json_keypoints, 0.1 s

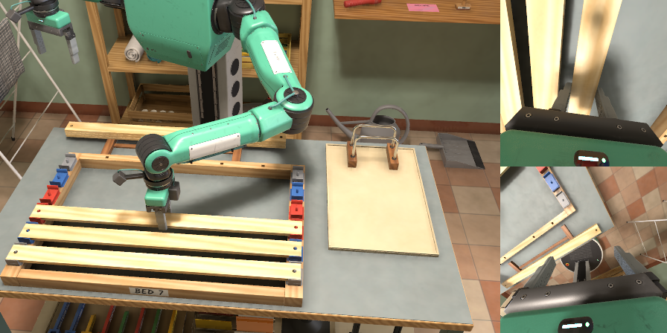R 486 -121 321, 0 0 -100, 0 -100 0, 110. L 671 323 60, 0 0 -100, -92 -38 0, 44. Base. Camera 1377 935 1012, -67 -35 -65, -46 89 0
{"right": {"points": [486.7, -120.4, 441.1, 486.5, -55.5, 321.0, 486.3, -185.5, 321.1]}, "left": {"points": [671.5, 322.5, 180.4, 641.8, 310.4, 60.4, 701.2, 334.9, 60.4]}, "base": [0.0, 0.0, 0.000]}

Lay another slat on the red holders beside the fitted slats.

{"right": {"points": [487.1, -120.3, 440.9, 486.8, -55.4, 320.9, 486.6, -185.4, 321.0]}, "left": {"points": [670.9, 322.1, 180.2, 635.5, 307.7, 60.2, 706.0, 336.7, 60.2]}, "base": [0.0, 0.1, 0.000]}
